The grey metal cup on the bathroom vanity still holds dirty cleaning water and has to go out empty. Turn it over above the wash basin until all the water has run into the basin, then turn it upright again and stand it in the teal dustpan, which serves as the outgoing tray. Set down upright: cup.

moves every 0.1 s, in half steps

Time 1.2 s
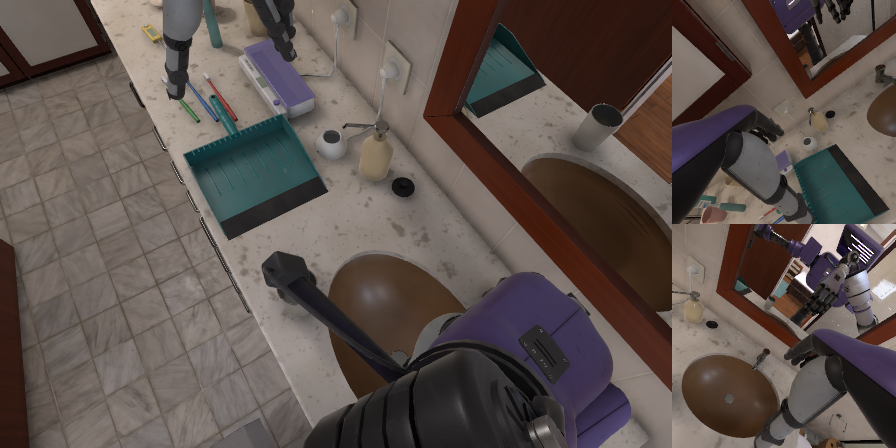C562 R540623272500600500586500551168t526482716i537682718m507683719r478684713l451681680e572595162 L461622391500600500415500447168t526519716i537318718m507317719r478316713l451319680e324606358

R499498498 L494500496t500499500i500501500m500501500r500501500l500501500e509480508
R499498498 L503504484497504499500t500491501i500509501m500509500r500509500l500507504e511478509
R504498494e511492484 L504508480497504499500t500487501i500515501m500512500r500512500l500508504
R507498489e517482475 L505518469493504498500t500485501i500513500m500512500r500512500
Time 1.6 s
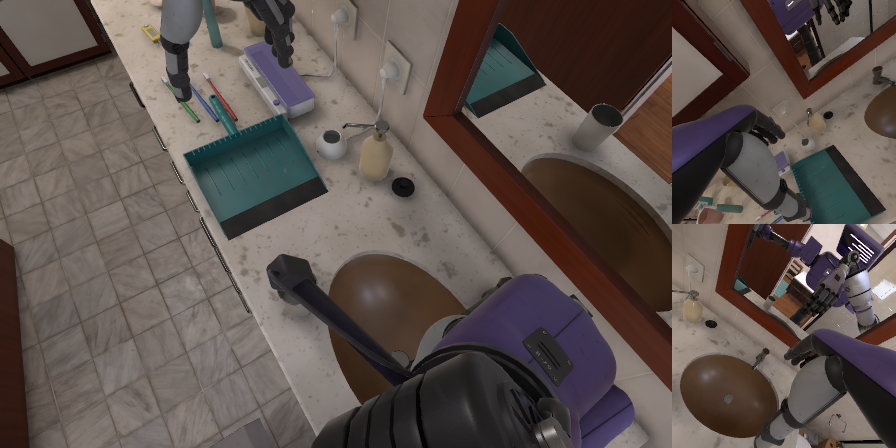C562 R541624271500600500586500551168t526482716i537682718m507683719r478684713l451681680e573594161 L462623389500600498415499448156t527509717i537328720m507326719r478325713l451325683e325608358

R508496487e520482470 L512532454488506496500t500487500i500511500m500512500r500512500l501507504
R511498488e517486473 L521544443483510493500t500488500i500512500m500512500r500512500l500509504
R513498487e518488471 L526552432480510490500t500487500i500512500m500512500r500512500l500511504
R513496487e516486472 L527554428477510489500t500494500i500505500m500512500r500512500l500507503e520546496
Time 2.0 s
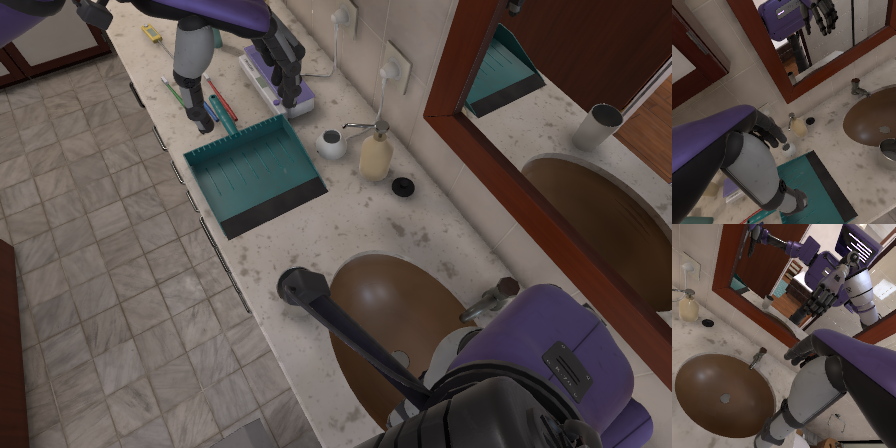C562 R544624269500600500586500551168t526482716i537682718m507683719r478684713l451681680e576589156 L468634375505599485411498454119t527490718i537346719m507343719r478343713l452342690e327617356

R512496485e515486474 L527556424475512489500t500496500i500505500m500505500r500505500l500506502
R516496484e517486469 L528554425473512490500t500497500m500504500r500504500
R516498484e515486470 L529554427472512490500t500493500i500504500m500501500
R515498482e517486467 L527552428472512490500t499498500i500501500m500502500
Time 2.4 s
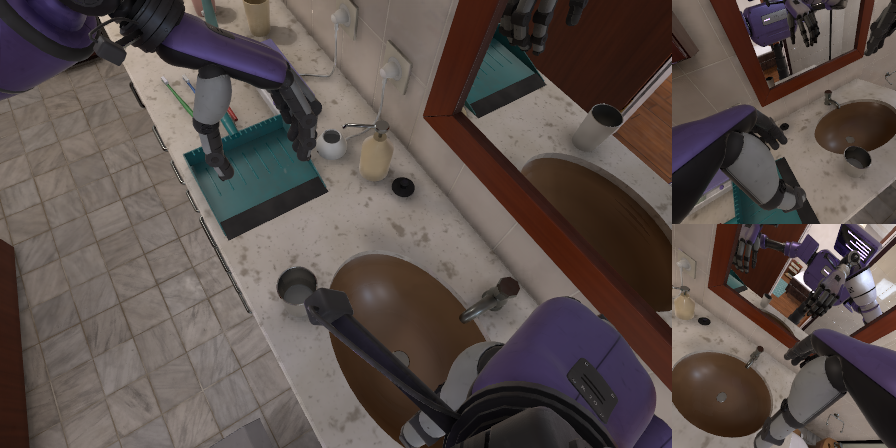C562 R548624266500600500586500552168t526482716i537682718m507683719r478684713l451681680e579584150 L475645358509594466407496463109t527484718i537350719m507349719r478349713l452345692e329630352

R516496484e517484467 L526550431473512488500t500494500i500504500m500503500
R513498483e512486473 L526552431470512487500t500502500i500499500m500501500
R514496485e512490473 L526550432470512487500i500499500
R515494487e510484473 L523546436471512489500
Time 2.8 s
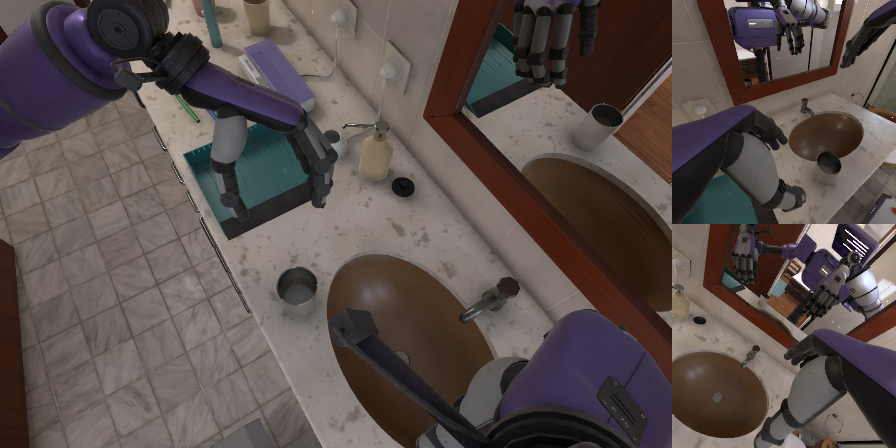C562 R551623263500600500586500552168t526481716i537682718m507683719r478684713l451681680e582579144 L482656342512583446403497474109t526485718i537350719m507350719r478349713l452346692e333646346

R514500485e509484476 L521546436471512489500
R515496487e510486473 L520536447473510488500
R510498486e508488479 L515532455476508491500
R510496491e506488481 L509520470483504493500
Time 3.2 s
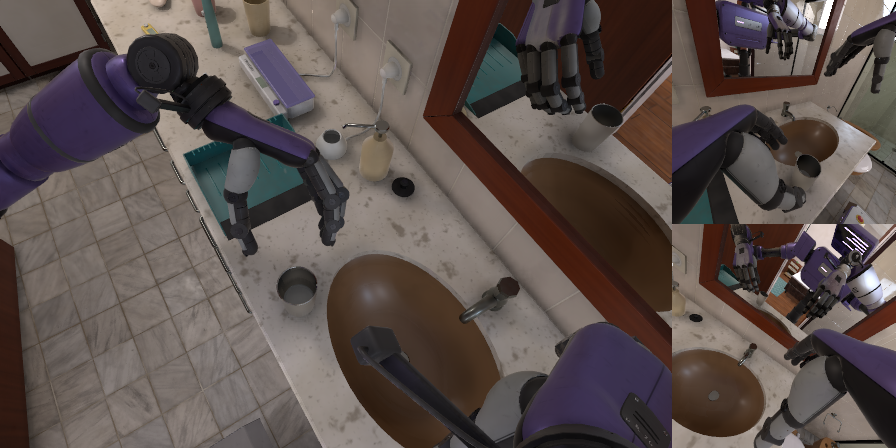C562 R555624260500600500586500551168t526481716i537682718m507683719r478684713l451681680e584574139 L486663330512570430401500483109t526486718i537350719m507350719r478349713l452346692e337659339

R508494491e505486484 L504510482491502497500
R501498491e504492488 L501504489496502499500e524508503
R501498496
hold
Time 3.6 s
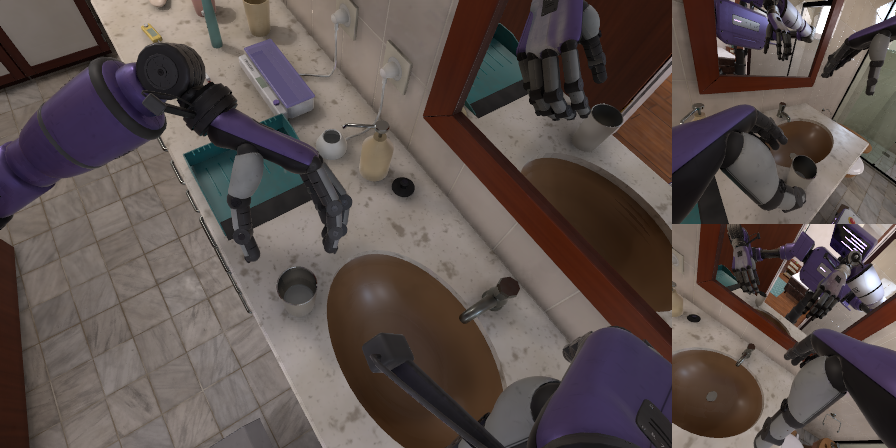C562 R556623259500600500586500551168t526481716i537682718m507683719r478684713l451681680e584569136 L486663328511568427401500485110t526486718i537350719m507350719r478349713l452346692e339662338

L496502499502498499500
L498500501
hold
hold
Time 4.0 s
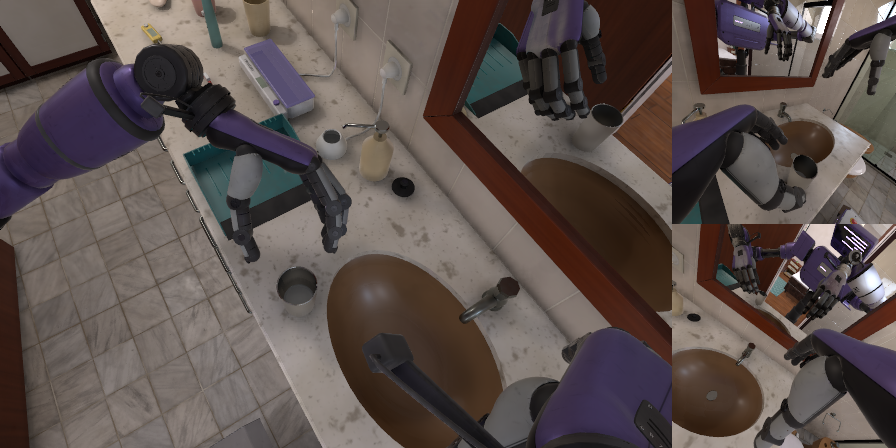C562 R556623259500600500586500551168t526481716i537682718m507683719r478684713l451681680e584570136 L486664328512568428401501484110t526486718i537350719m507350719r478349713l452346692e338662337

L497498497
R495496497 L495498497
hold
hold
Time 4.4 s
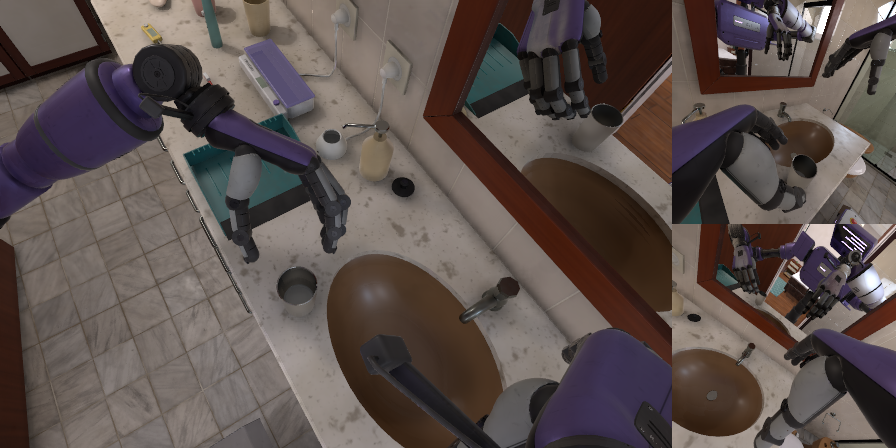C562 R556623259500600500586500551168t526481716i537682718m507683719r478684713l451681680e584570136 L486663328512568428401501484110t526486718i537350719m507350719r478349713l452346692e338662337

hold
hold
L499504492t500498500i500501500r500502500l500502500
L501510483t500494500i500503500m500502500r500505500l500505500
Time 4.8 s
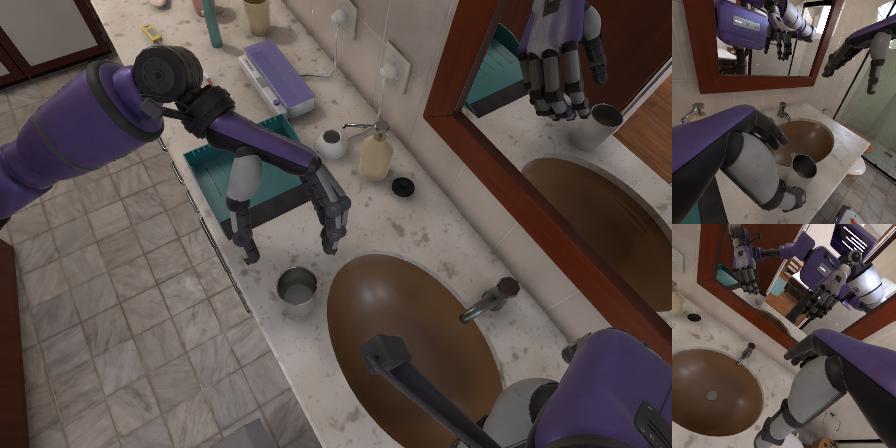C562 R556623259500600500586500551168t526481716i537682718m507683719r478684713l451681680e584570136 L486664327512568428401500484108t526485718i537351719m507350719r478350713l452348692e338662337

L503524472t500499500i500501500m500501500
L505534463t500495500i500503500m500502500r500505500l500504499
L505538456t500497500i500503500m500503500l500501499
L505536458500500500500t500496500i500505500m500505500r500505500l499503500
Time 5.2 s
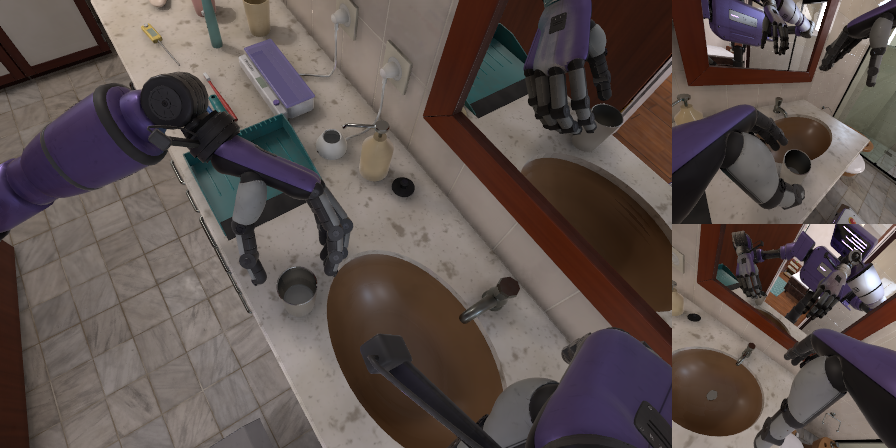C562 R556623259500600500586500551168t526481716i537682718m507683719r478684713l451681680e584570136 L488671320512568428401500484101t527480718i536354719m507352719r478356713l452352691e337666333

L503530463t500496500i500505500m500505500r500504500l499504500
L503522470t500496500i500505500m500505500r500505500l500506500
L502512480t500496500i500505500m500505500r500504500
L500508487500500500500t500496500i500504500m500505500l500502500
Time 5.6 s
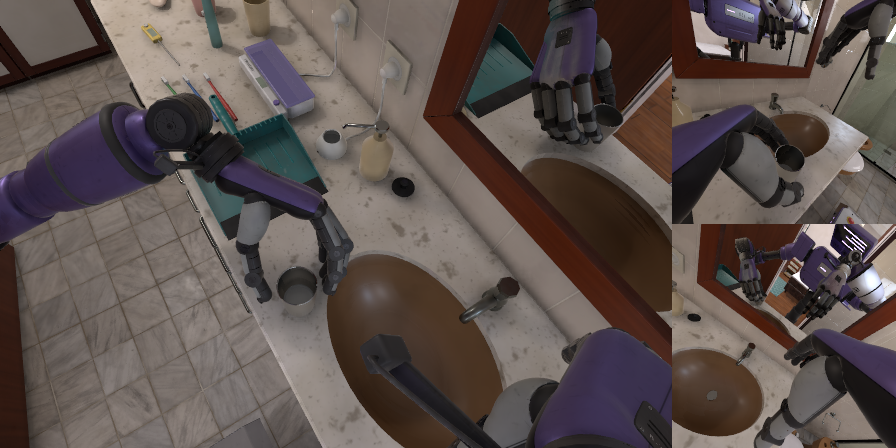C562 R556623259500600500586500551168t526481716i537682718m507683719r478684713l451681680e584570136 L489676313511568428401500484088t527475718i536361719m507360719r478362713l452358691e336669330

Lt499500500i500501500m500501500
L497500497t500494500i500503500m500501500
Lt500499500i500501500r500504500l500504500
Lt500494500i500504500m500503500r500505500l500505500
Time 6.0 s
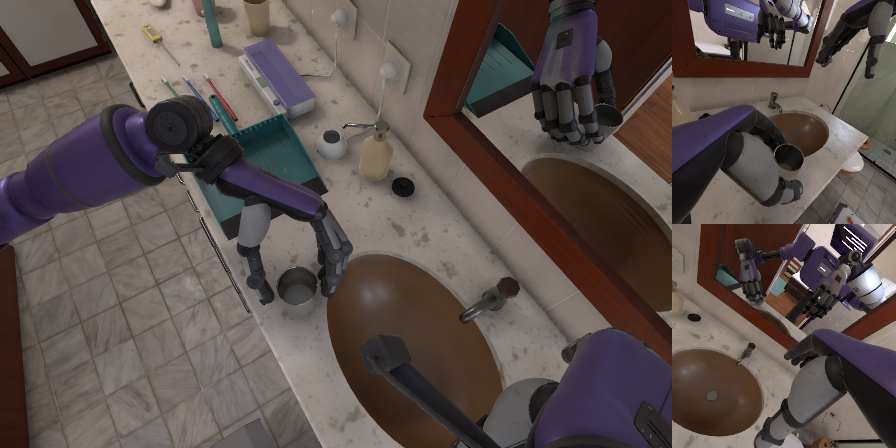C562 R556623259500600500586500551168t526481716i537682718m507683719r478684713l451681680e584570136 L489677313511568428401500484083t527471718i536364719m507361719r478365713l452361691e336669330

Lt500495500i500507500m500507500r500506500l500507500
Lt500489500i500512500m500512500r500512500l500512500
Lt500490500i500512500m500512500r500512500l500511500
Lt500491500i500501500m500511500r500505500l500505500
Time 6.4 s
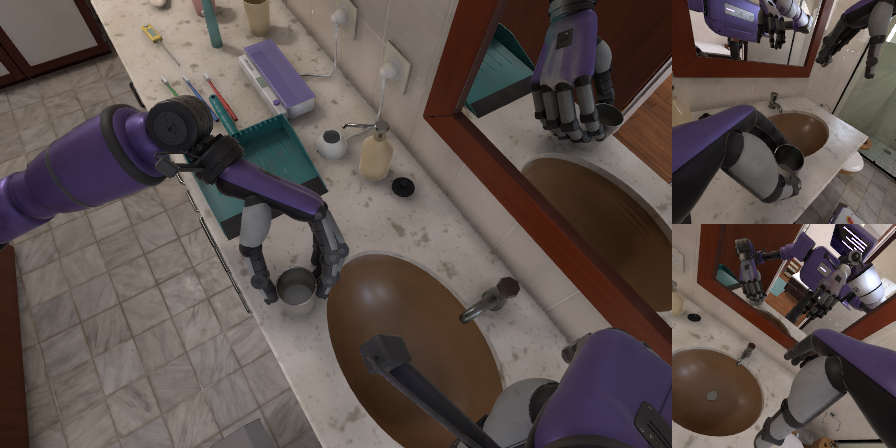C562 R556623259500600500586500551168t526481716i537682718m507683719r478684713l451681680e584570136 L489677313511568428401500484063t527463718i536374720m507373719r478377713l452373691e336669330

Lt500498499i500502499m500498499l500499500
Lt500491498i500505499m500497499
L497496499t500487497i500508499m500500499
L497490499t501488498
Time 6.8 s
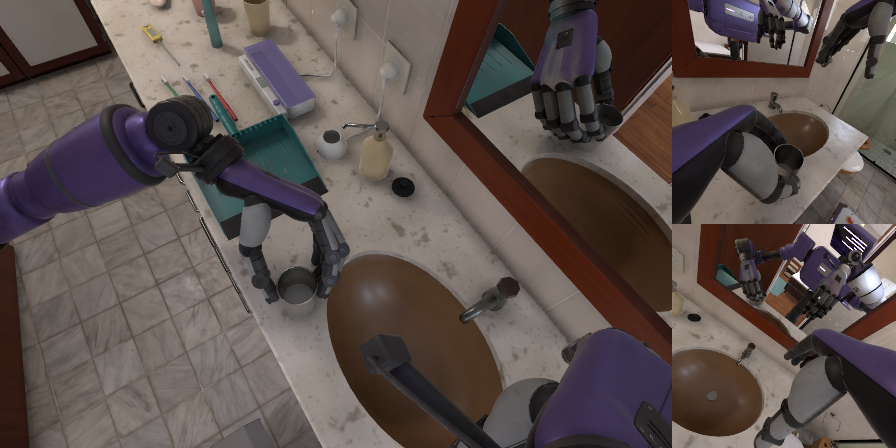C562 R556623259500600500586500551168t526481716i537682718m507683719r478684713l451681680e584570136 L489677313511568428401500484062t526461717i537373720m507372719r478376713l452373691e336669330

L499480498t502486498i500512498m500506499r500503500l500503500
L505466496
L509456497l500503500
L511462496m500504499
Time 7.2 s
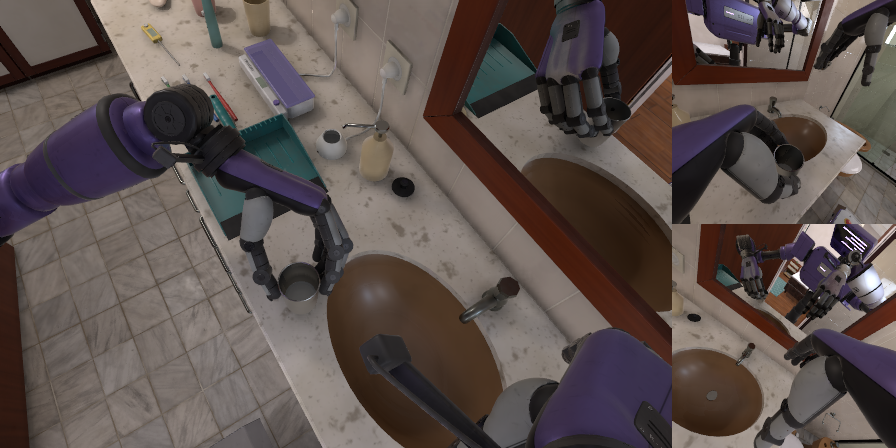C562 R556623259500600500586500551168t526481716i537682718m507683719r478684713l451681680e584569136 L490670312511568428401499485061t526461717i537374720m507374719r478379713l452376691e338667333

L508476497
L503488497
hold
hold
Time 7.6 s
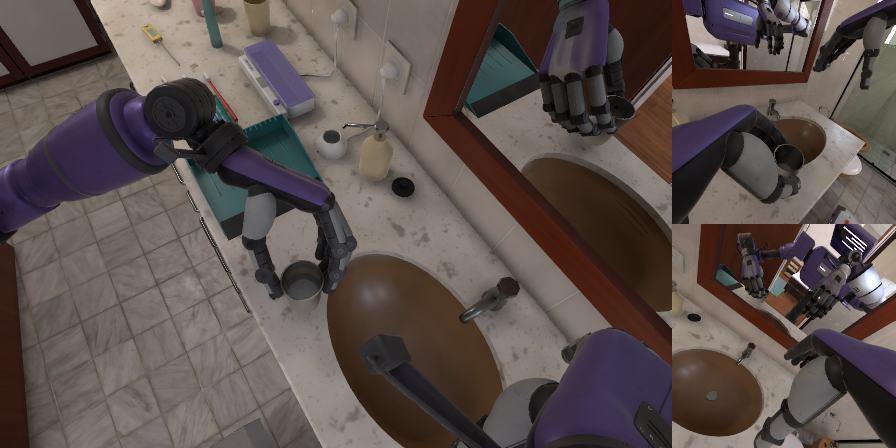C562 R556623259500600500586500551168t526481716i537682718m507683719r478684713l451681680e584570136 L492668312511569428401499485061t526461718i537374720m507374719r478379713l452376691e340666335

hold
L506498498499498498500
L517498494499496498500
L534498487500492500500
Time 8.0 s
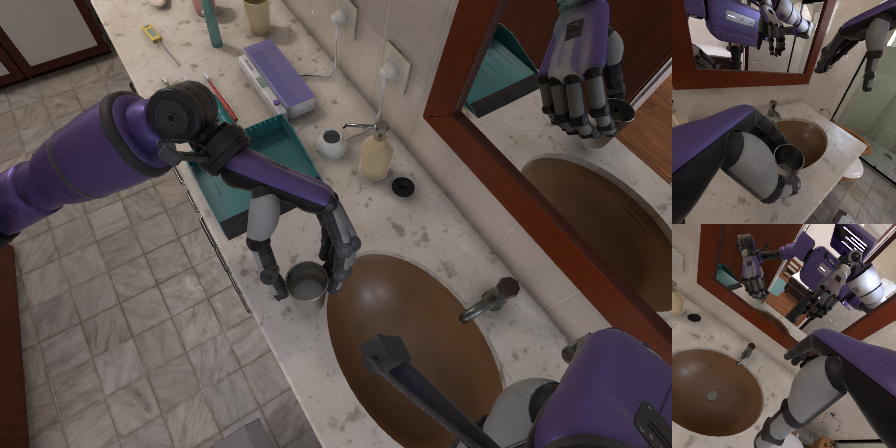C562 R556623259500600500586500551168t526481716i537682718m507683719r478684713l451681680e584570136 L494668312512568428401500483061t526461718i537374720m507374719r478379713l452376691e341667334

L549498482500488500500
L566498478499484498500
L582496473501480497500e573530493
L591496470505478496500e582534488
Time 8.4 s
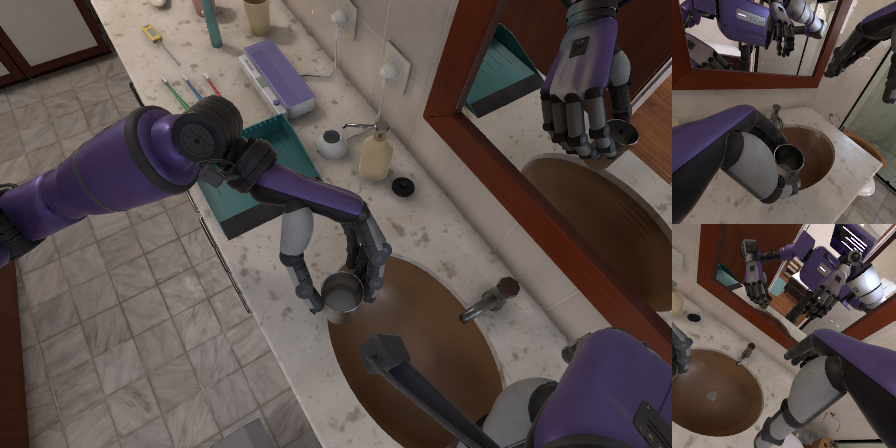C562 R556623259500600500586500551168t526481716i537682718m507683719r478684713l451681680e584569136 L511668306519568429404498472061t526461718i537374720m507374719r478379713l452376691e351670335

L594494467510478492500e584532487
L590494466520482489500t503485497i499511498e584530487
L586494466529484486500e585528484
L577494466535488484500e582524481
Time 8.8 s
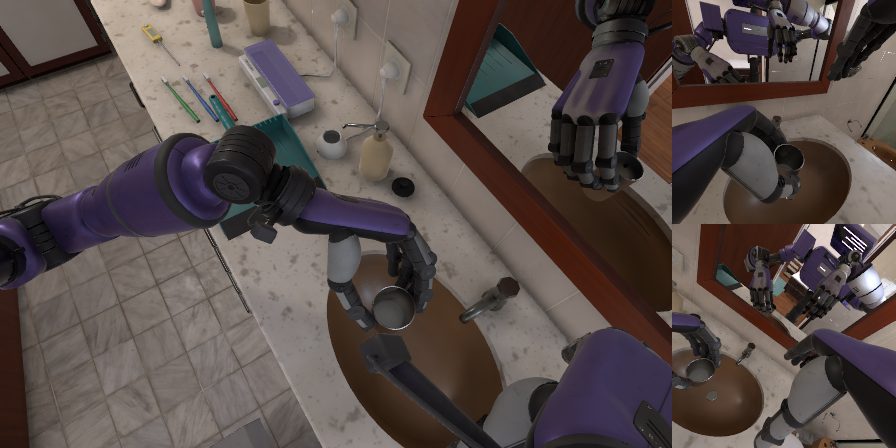C562 R556623259500600500586500551168t526481716i537682718m507683719r478684713l451681680e584569136 L531669300529577443408508463061t527461717i537374720m507374719r478379713l452376691e368674333

L569496467537492484500e575522479
L554498474537498484500e561518480
L539500477537502486500
L522500482537506486500
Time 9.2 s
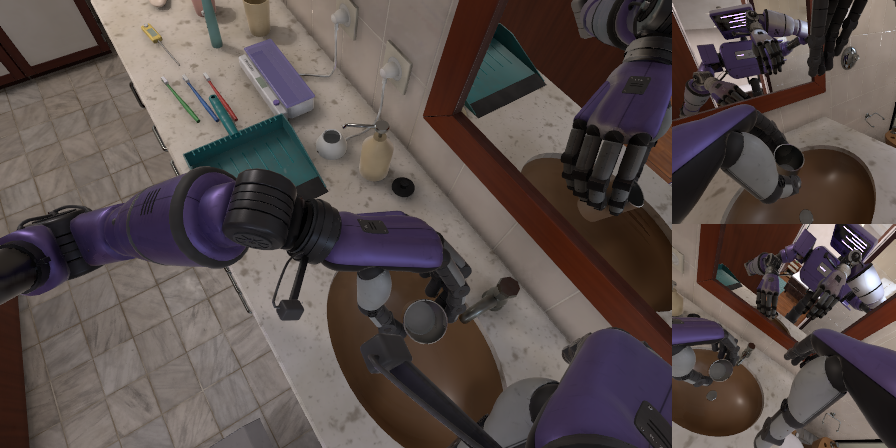C562 R556623259500600500586500551168t526481716i537682718m507683719r478684713l451681680e584569136 L543670297536587466409525467061t528461717i537374720m507374719r478379713l452376691e380677331

L508502485536508488500
L501502489536512488500
L499504490535512491500
L497504491535512491500
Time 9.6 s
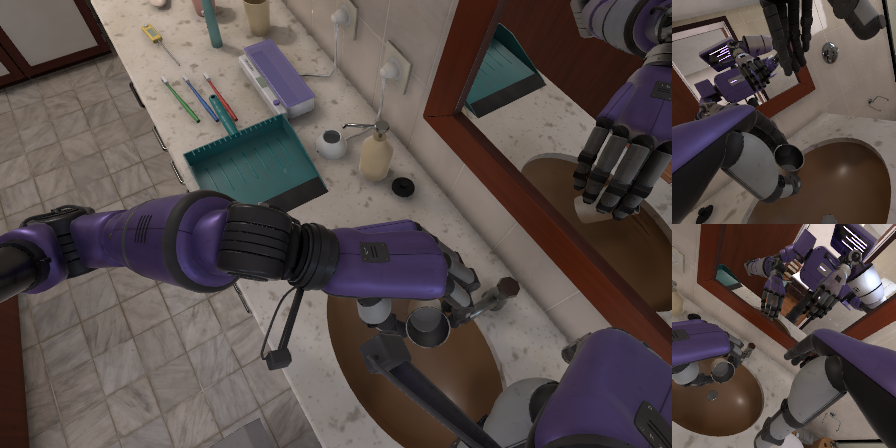C562 R556623259500600500586500551168t526481716i537682718m507683719r478684713l451681680e584569136 L544671296541590486409538481061t528461717i537374720m507374719r478379713l452376691e380676332

L495504491534512493500
L495502491532512494500
L497502491528512495500
L497502491523512494500t500485497
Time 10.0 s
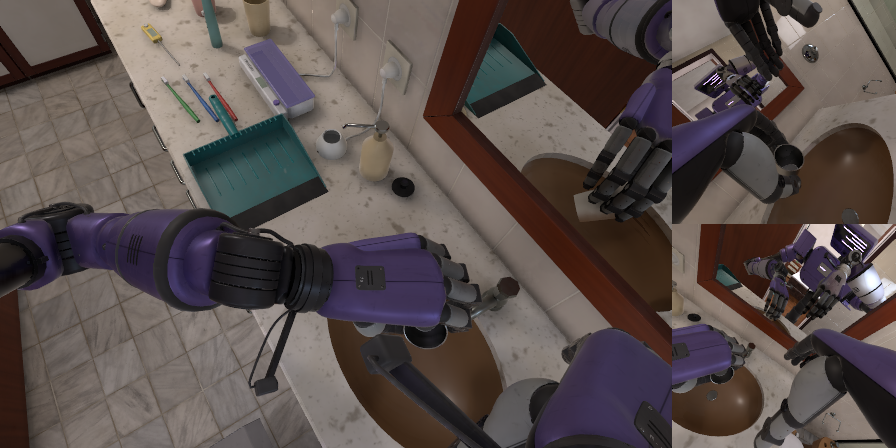C562 R556623259500600500586500551168t526481716i537682718m507683719r478684713l451681680e584569136 L544672296545589507411545501061t528461717i537374720m507374719r478379713l452376691e378675333

L496498493522510495500
L496500495520508496500
L498500494520506496500
L496502495520508498500
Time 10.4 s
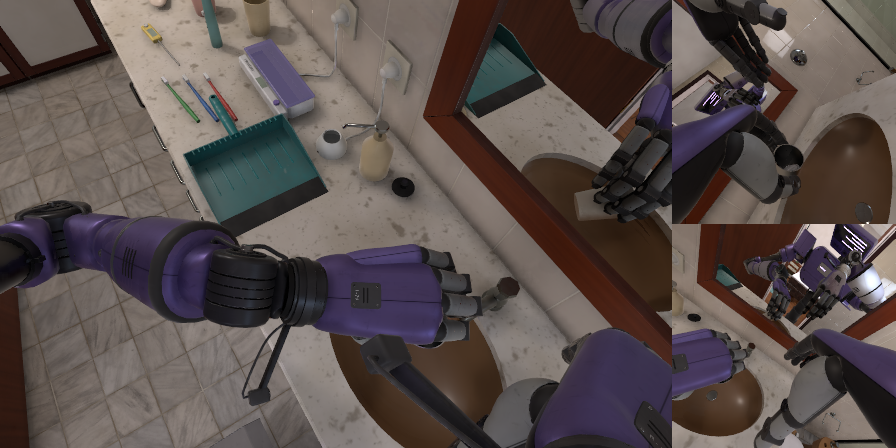C562 R556623259500600500586500551168t526481716i537682718m507683719r478684713l451681680e584569136 L544672296549585519413547514061t527461717i537374720m507374719r478379713l452376691e377674334

L496500495520508498500
L496498495518508496500
L496500493520506496500
L496500493520508496500
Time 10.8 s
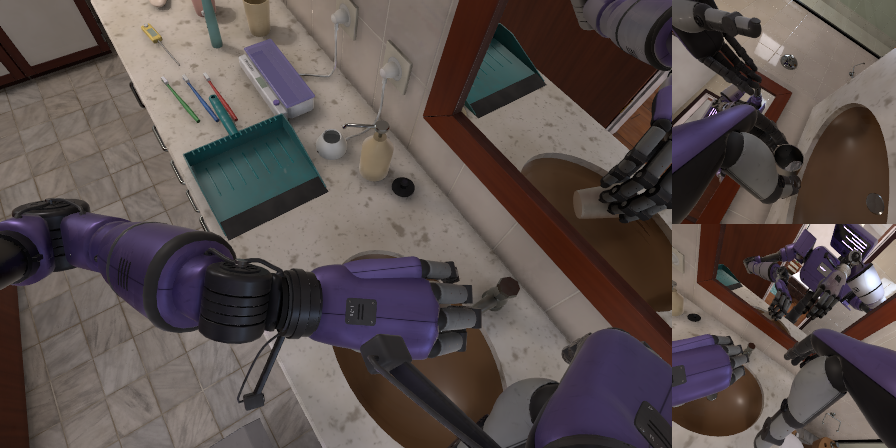C562 R556623259500600500586500551168t526481716i537682718m507683719r478684713l451681680e584569136 L543672296553580529415547526061t527461717i537374720m507374719r478379713l452376691e375673335

L496502493520508498500
L497500497520506496500
L499502496520506496500
L496502495520508498500
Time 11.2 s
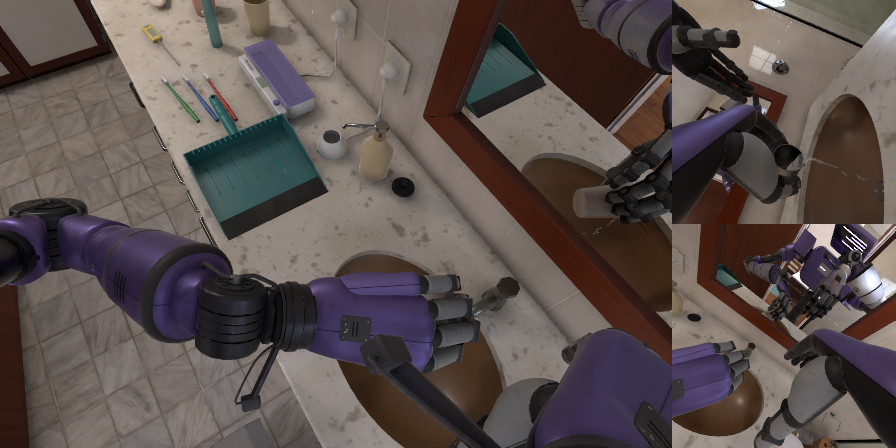C562 R556623259500600500586500551168t526481716i537682718m507683719r478684713l451681680e584569136 L544672296557573539418544537061t527461717i537374720m507374719r478379713l452376691e374673335

L496500495520508498500
L496498495520508496500
L496498495520508496500
L496498495520506498500
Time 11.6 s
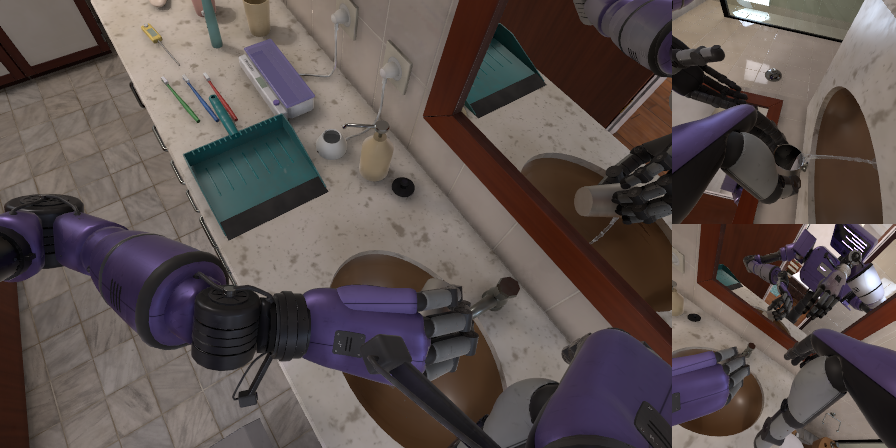C562 R556623259500600500586500551168t526481716i537682718m507683719r478684713l451681680e584569136 L543672296561564546422540548061t527461717i537374720m507374719r478379713l452376691e372672336

L497496497522506497500
L496494495522508497500
L496494495524510496500
L497490497528510495500
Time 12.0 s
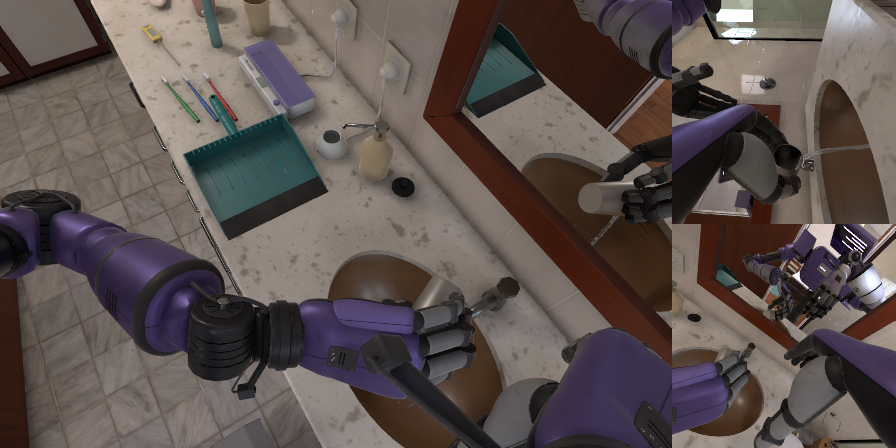C562 R556623259500600500586500551168t526481716i537682718m507683719r478684713l451681680e584569136 L543670295566553554426532559061t527461717i537374720m507374719r478379713l452376691e370671337

L497488497530510494500
L495484497532512494500
L495482497534512495500
L495480497536512494500
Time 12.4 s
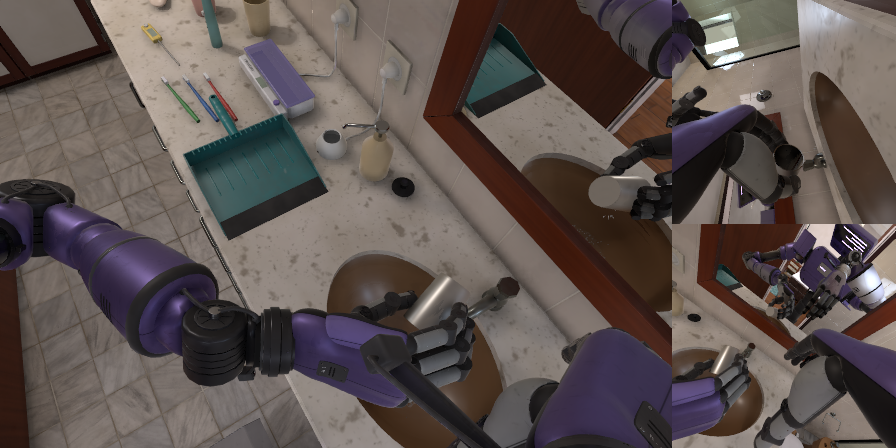C562 R556623259500600500586500551168t526481716i537682718m507683719r478684713l451681680e584569136 L543665296573534560433519571061t527461717i537374720m507374719r478379713l452376691e368667340

L495482497536512494500e501474523
L495484497534512493500e499472521
L496484499534512493500e501472521
L496484501534512495500e501472521
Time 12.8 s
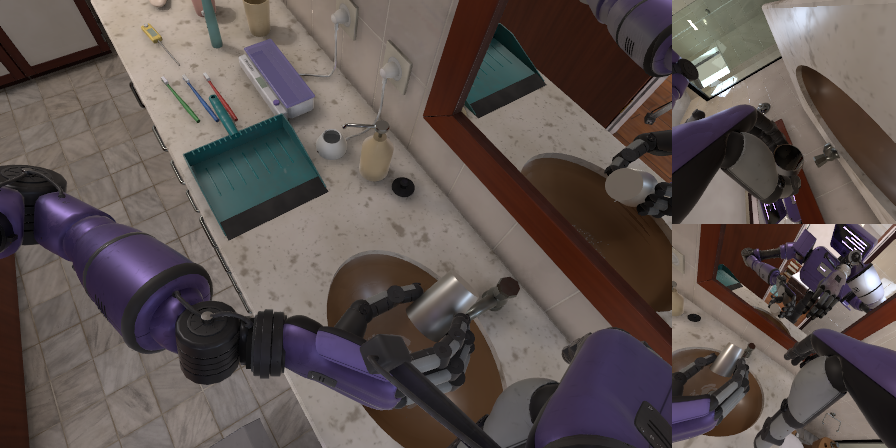C562 R556623259500600500586500551168t526481716i537682718m507683719r478684713l451681680e584569136 L543660295579513560440502580061t527461717i537374720m507374719r478379713l452376691e365662344

L498488501534512495500e501472521
L496492501532510494500e500474519
L496496501526510496500
L496498499518508498500
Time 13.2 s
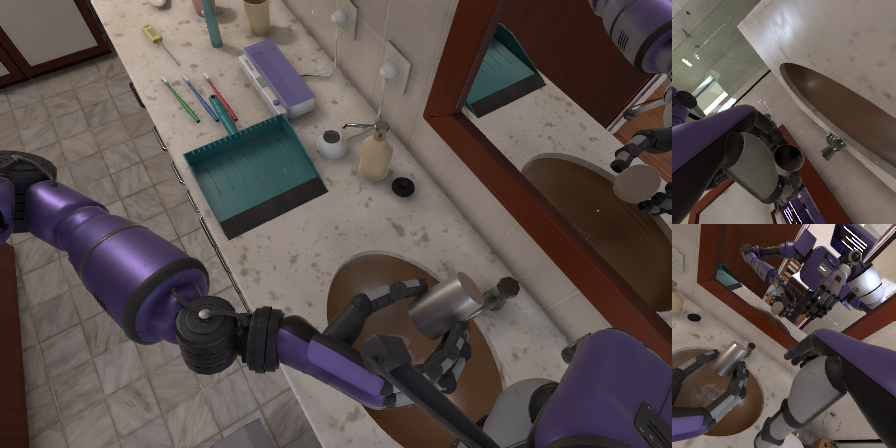C562 R556623259500600500586500551168t526481716i537682718m507683719r478684713l451681680e584570136 L543658296584496555445486583061t527461717i537374720m507374719r478379713l452376691e362657347

L498498501510504499500
L498498501504500501500
hold
hold
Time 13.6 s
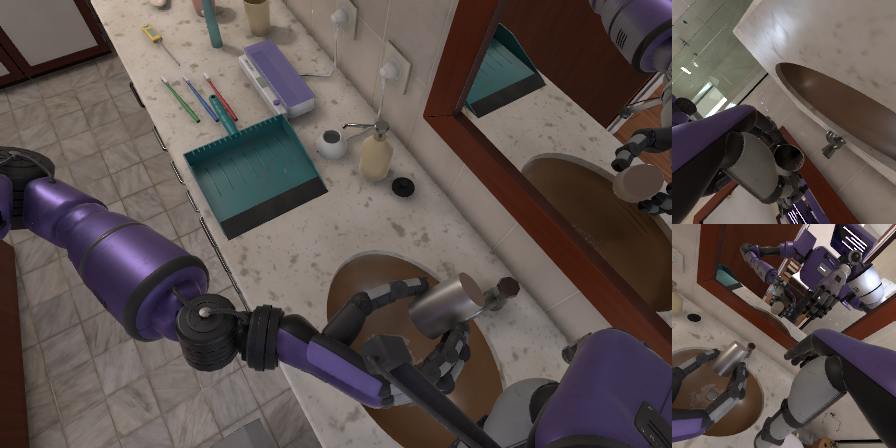C562 R556623259500600500586500551168t526481716i537682718m507683719r478684713l451681680e584569136 L543658296584494554446483582061t527461717i537374720m507374719r478379713l452376691e362656348

hold
hold
hold
hold
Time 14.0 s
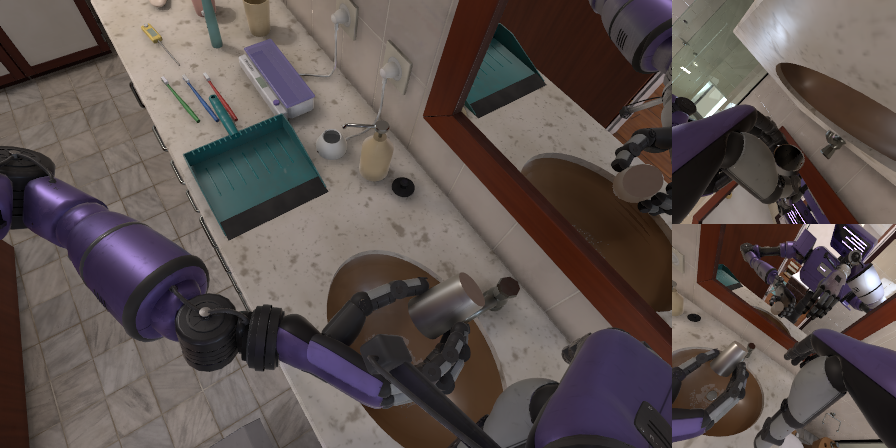C562 R556623259500600500586500551168t526481716i537682718m507683719r478684713l451681680e584569136 L543658296584495554446483583061t527461717i537374720m507374719r478379713l452376691e362656348

hold
hold
L499498496502500499500
hold
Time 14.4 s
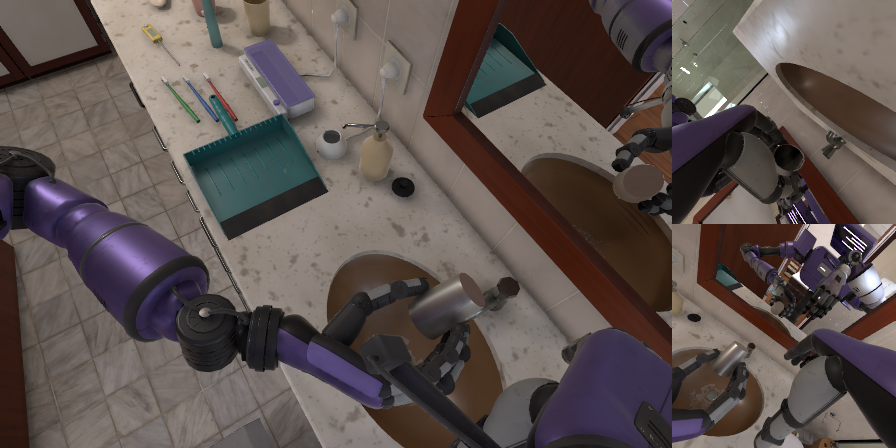C562 R556623259500600500586500551168t526481716i537682718m507683719r478684713l451681680e584569136 L543657295584494554446482582061t527461717i537374720m507374719r478379713l452376691e362656348

L499498498496498499500
L497496499488496502500
L499494496478494503500
L500490494470490506500
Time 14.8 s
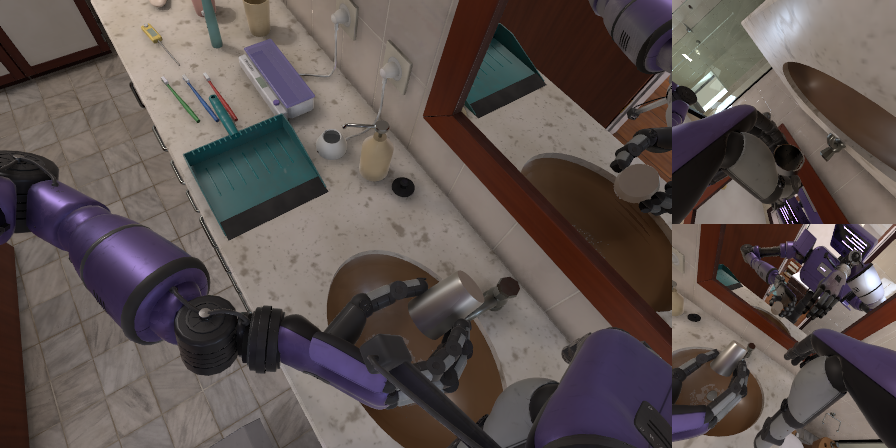C562 R556623259500600500586500551168t526481716i537682718m507683719r478684713l451681680e584569136 L543658296582503557443492582061t527461717i537374720m507374719r478379713l452376691e363657347

L501490496466488507500
L501490497464488506500
L501490497464488506500
L499490496464488506500
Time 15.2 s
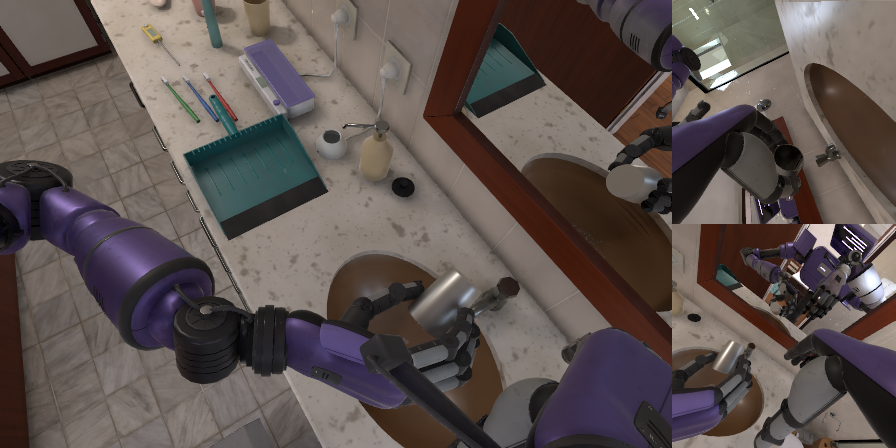C562 R556623259500600500586500551168t526481716i537682718m507683719r478684713l451681680e584570136 L543657296576524561436510576061t527461717i537374720m507374719r478379713l452376691e369661345

L501488497466488505500
L502490499466488505500
L501490502466486505500
L500490500464486506500
